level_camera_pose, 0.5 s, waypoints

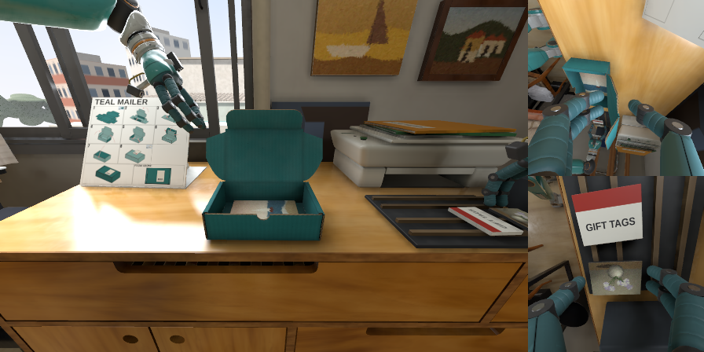R 485 193 281, 1 100 -2, 5 2 100, 86, tips 0 -52 146, 12 51 147, -12 51 147. L -149 50 416, 51 85 -10, 1 11 99, 34, tips 0 26 145, 12 -25 147, -12 -25 146. Base. Head 0 23. Camera 228, 0 39 92, 100 0 0
R621548320501600498505502600086t500500500i500500500m500500500 L463512354551585490501511599034t500500500i500500500m500500500 B500500500 E500500

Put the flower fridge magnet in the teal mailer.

R621551320501600499505501600086m500501500 L463512354551585490501511599033t500501499 E500499
